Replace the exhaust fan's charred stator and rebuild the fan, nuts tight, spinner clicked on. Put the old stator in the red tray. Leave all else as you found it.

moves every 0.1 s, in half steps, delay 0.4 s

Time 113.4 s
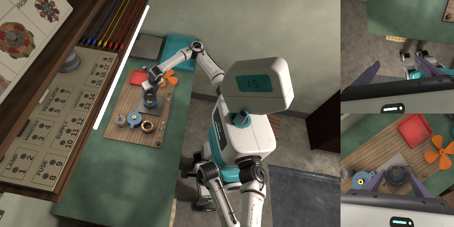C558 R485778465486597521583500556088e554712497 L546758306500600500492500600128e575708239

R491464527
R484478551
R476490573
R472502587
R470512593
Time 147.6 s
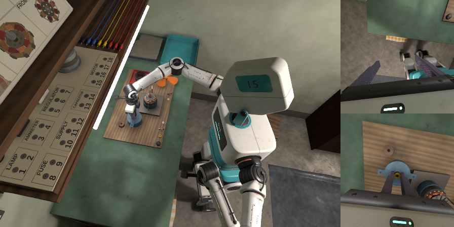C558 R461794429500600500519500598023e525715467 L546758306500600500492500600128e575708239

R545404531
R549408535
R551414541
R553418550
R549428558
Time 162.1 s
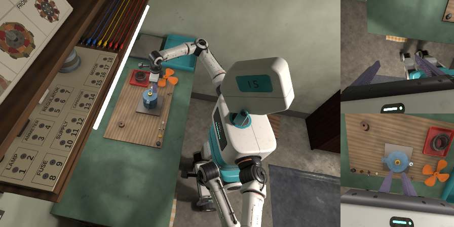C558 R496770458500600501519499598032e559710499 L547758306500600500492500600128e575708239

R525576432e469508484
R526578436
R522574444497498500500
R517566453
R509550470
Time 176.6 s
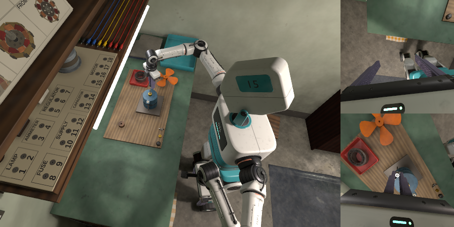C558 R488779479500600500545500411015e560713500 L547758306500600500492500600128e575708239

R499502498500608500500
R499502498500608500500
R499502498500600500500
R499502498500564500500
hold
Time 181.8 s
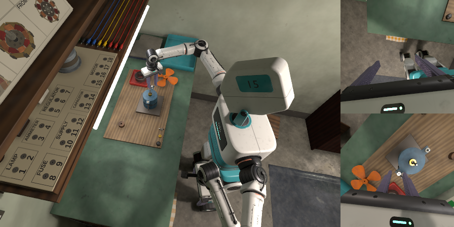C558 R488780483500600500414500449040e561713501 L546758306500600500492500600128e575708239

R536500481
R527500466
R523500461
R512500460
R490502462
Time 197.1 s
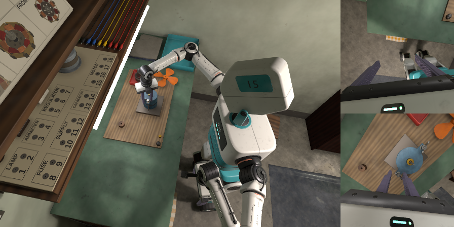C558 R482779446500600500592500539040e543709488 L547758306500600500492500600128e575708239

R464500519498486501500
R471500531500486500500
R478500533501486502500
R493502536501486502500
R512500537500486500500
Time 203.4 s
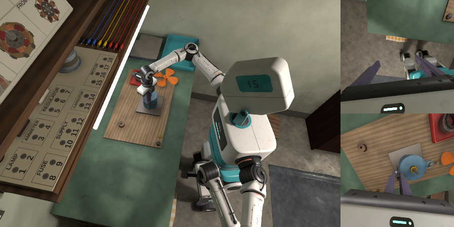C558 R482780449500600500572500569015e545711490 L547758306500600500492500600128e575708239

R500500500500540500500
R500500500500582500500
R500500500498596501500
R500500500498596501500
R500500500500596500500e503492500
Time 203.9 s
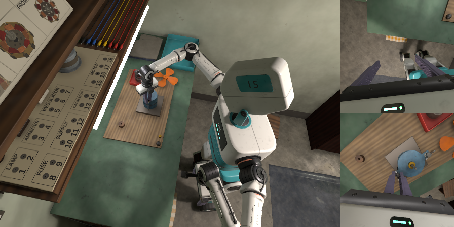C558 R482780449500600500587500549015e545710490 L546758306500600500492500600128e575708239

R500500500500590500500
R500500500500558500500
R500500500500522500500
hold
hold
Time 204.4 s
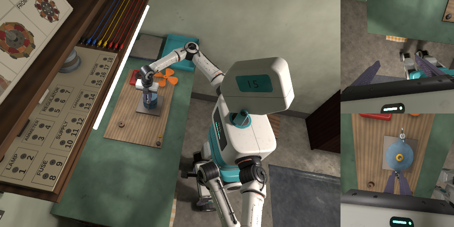C558 R482780449500600500593500464015e545710490 L546758306500600500492500600128e575708239

R500500500500542500500
R500500500500574500500
R500500500500554500500
R500500500500522500500
hold
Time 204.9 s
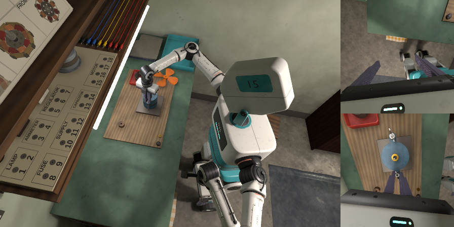C558 R482780449500600500584500445015e545710490 L546758306500600500492500600128e575708239

hold
R500500500500538500500e502490499
R500500500500568500500
R500500500500550500500
R500500500500522500500
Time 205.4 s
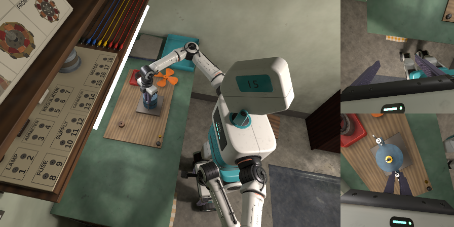C558 R482780449500600500569501428015e545710490 L546758306500600500492500600128e575708239

hold
hold
R500500500500540500500
R500500500500568500500
R500500500500552500500
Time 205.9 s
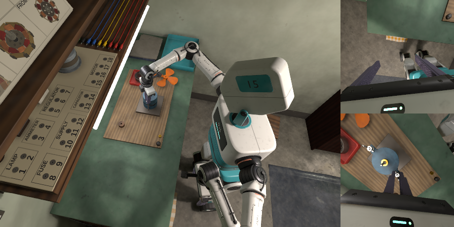C558 R482780449500600501544501410015e545708490 L546758306500600500492500600128e575708239

hold
hold
hold
R500500500498508501521
hold
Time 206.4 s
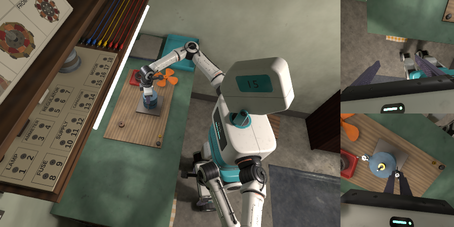C558 R482780449500600501516501401015e545708490 L546758306500600500492500600128e575708239

hold
hold
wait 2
R500490500
R500474500
R501456502500492500500
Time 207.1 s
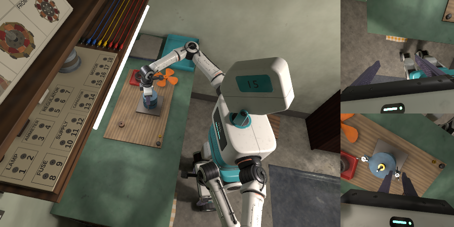C558 R482780449500600500513500401036e545709490 L547758306500600500492500600128e575708239

R501442504500478500500
R504442515502464499500
R505448529502454499500
R508462545499442498500
R512478560499430498500e529500520
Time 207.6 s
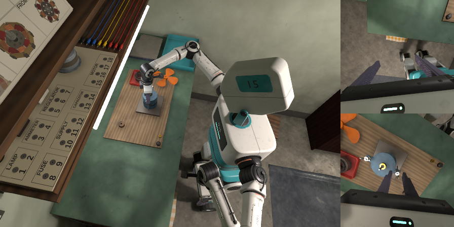C558 R483773449499600500517500401036e546706490 L546758306500600500492500600128e575708239

R515496570502422499500
R516508574501418502500
R515522573500420500500
R514532566502428499500
R510536551502446499500
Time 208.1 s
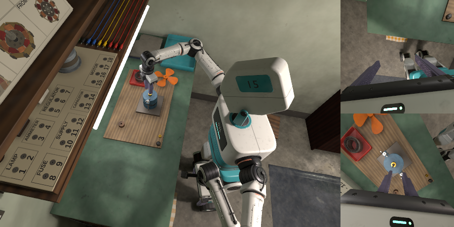C558 R485763461500600500565500424036e552706495 L546758306500600500492500600128e575708239

R507532531500464500500
R503522513501480502500
R501510504
hold
hold
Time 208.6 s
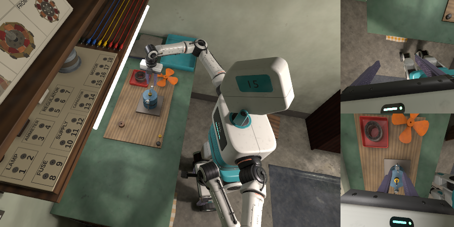C558 R488770477500600500597500478036e560712500 L547758306500600500492500600128e575708239

R500510500
R499520498500500497500
R500528500
R500532500500500500500
R500528500
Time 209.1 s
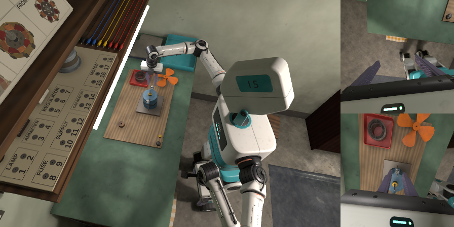C558 R488772479499600500599501483036e560713500 L546758306500600500492500600128e575708239

R500520500
hold
R500502500
hold
hold
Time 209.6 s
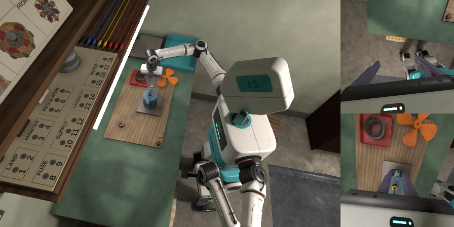C558 R488780479500600500599500483036e560714500 L547758306500600500492500600128e575708239

R500500500500500500464
hold
hold
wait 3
R500500500500522500500
R500500500500560500500e499492498
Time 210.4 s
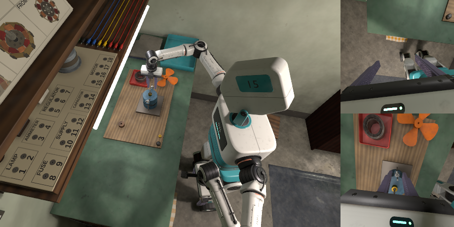C558 R488780479500600500599500483019e560715500 L546758306500600500492500600128e575708239

R500500500500586500500
R500500500500594500500
R500500500500596500500
R500500500500596500500
R500500500500596500500
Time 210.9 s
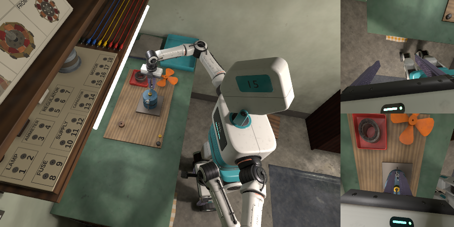C558 R488780479500600500590500455015e560714500 L547758306500600500492500600128e575708239

R500500500500598500500e503494500
R500500500500598500500
R500500500500596500500
R500500500500576500500
R500498500500538500500
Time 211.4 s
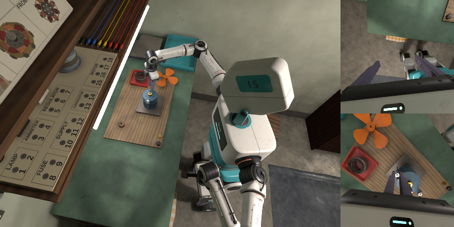C558 R488780479500600500521500402015e560714500 L546758306500600500492500600128e575708239

R500498500500512500500
hold
hold
hold
hold
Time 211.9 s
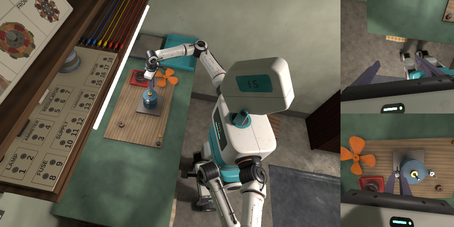C558 R488780479500600500462500407015e560714500 L546758306500600500492500600128e575708239

R502498499
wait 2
R502498499500542500500
R502498499500584500500
R502498499500598500500e499492498
R502498499500598500500
R502498499500600500500
R502498499500594500500
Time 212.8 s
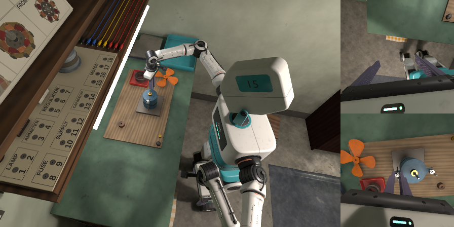C558 R488780479500600500444500417015e560714500 L546758306500600500492500600128e575708239

R502498499500560500500
R502498499500526500500
hold
hold
R502498499500544500500
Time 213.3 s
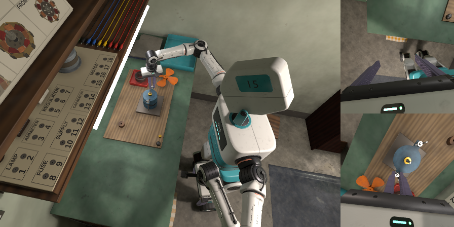C558 R488780479500600500401500486015e560713500 L546758306500600500492500600128e575708239

R502498499500576500500
R502498499500558500500
R502498499500526500500
hold
hold
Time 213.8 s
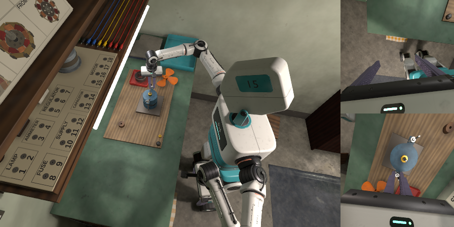C558 R488780479500600500400500510015e560713500 L546758306500600500492500600128e575708239

R502498499500508500520
hold
hold
hold
R500498500
R498500501
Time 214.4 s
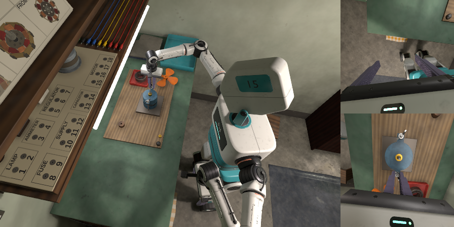C558 R488780479500600500403500525015e560713500 L546758306500600500492500600128e575708239

R498498501
R500482500
R500464497500496500500
R501450494500480500500e496480495
R502444490500464500500
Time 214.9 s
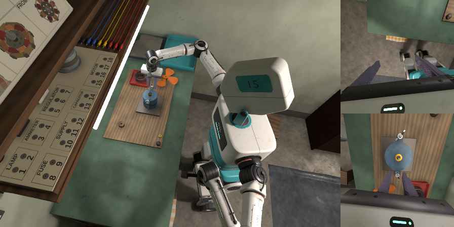C558 R488780479500600500404500528035e560713500 L546758306500600500492500600128e575708239

R504450476500450500500
R507464461500438500500
R507478448502428499500
R511492440502420499500
R511504437500414500500
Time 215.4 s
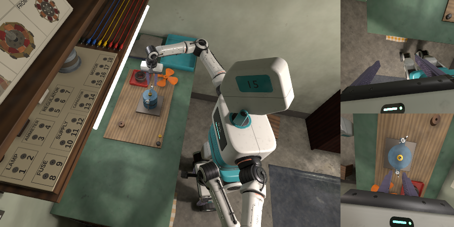C558 R489768477500600500400500509035e560709499 L547758306500600500492500600128e575708239

R511512440499412498500e489494493
R509516444499414498500e484492490
R509516447499414498500e485498491
R508518450498412501500e487502493
R510520451498412501500e485502491
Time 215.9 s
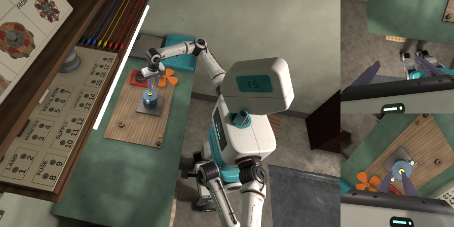C558 R491765462500600501421500439035e556708497 L546758306500600500492500600128e575708239

R508522453499414498500
R508524453499414498500
R508522453500412500500
R508524455500412500500
R508524455497414500500e482498487
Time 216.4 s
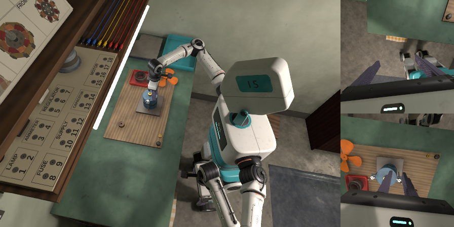C558 R494770447500600501493501400035e551708494 L547758306500600500492500600128e575708239

R508526455497414500500
R508524455500412500500
R509528457500412500500
R508528455500414500500
R508530455499414498500
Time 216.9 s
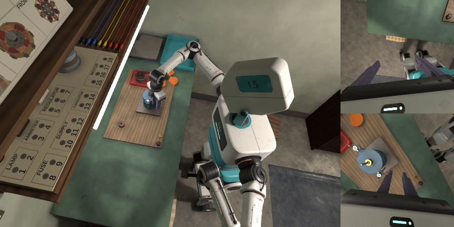C558 R496777435500600500569500428035e546708490 L546758306500600500492500600128e575708239

R508530455499412498500e475506479
R508532455498412501500e476506476
R508536453498412501500e473510473
R508538453500414500500
R508540453500414500500
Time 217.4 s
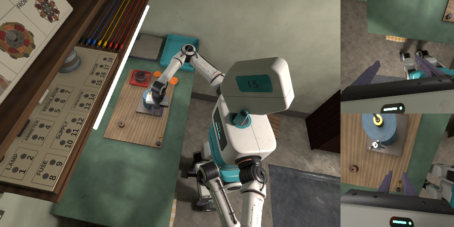C558 R499785422501600501600499503035e538711484 L547758306500600500492500600128e575708239

R507544451499414498500
R508546455499422498500
R507546461498434501500
R507540474498450501500
R503530485500466500500e489508483
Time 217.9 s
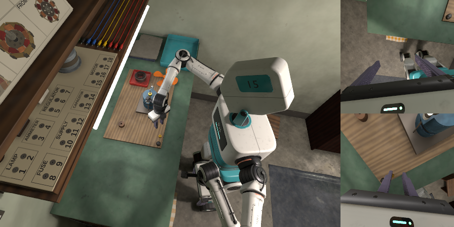C558 R501795409500600501564500577035e530715475 L546758306500600500492500600128e575708239

R501516494500482500500
hold
hold
hold
R498512501
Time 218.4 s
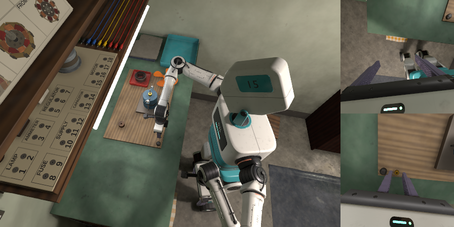C558 R503806401500600500520499598035e526719470 L546758306500600500492500600128e575708239

R498524501
R500528500
R499524498
R502514499
hold
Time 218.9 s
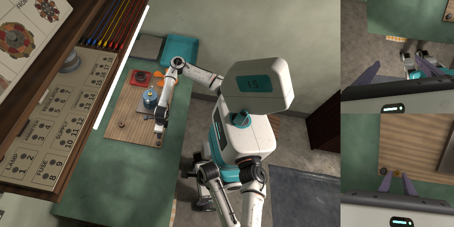C558 R503808402500600500519500598035e526721470 L547758306500600500492500600128e575708239

R500500500
hold
hold
hold
R500502500
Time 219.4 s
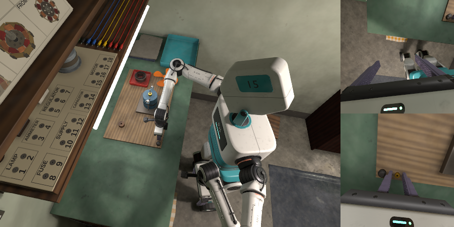C558 R503812401500600500519500598035e526722469 L546758306500600500492500600128e575708239

hold
hold
hold
R500500500500500500465
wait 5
R500492500
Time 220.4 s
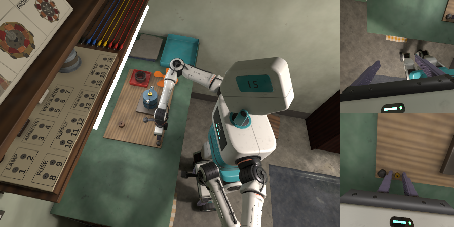C558 R503812401500600500519500598023e526723469 L546758306500600500492500600128e575708239

R500482500
R499466506
R497452515
R491440533
R486432552
R481428566
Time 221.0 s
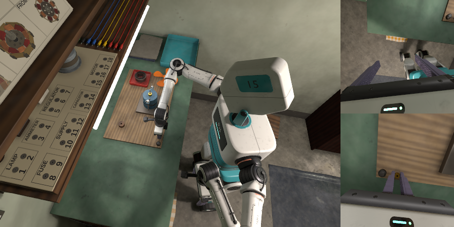C558 R503810402500600500519500598018e526721470 L546758306500600500492500600128e575708239

R480430575
R480432580e545472543
R477434583
R476438586
R476440586
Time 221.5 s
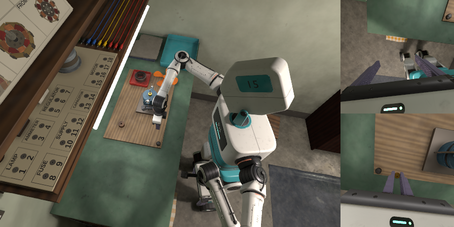C558 R499792414500600500519500598018e535714482 L546758306500600500492500600128e575708239

R478444587
R476446588
R476452588
R476458586e520490512
R479472573e515492509
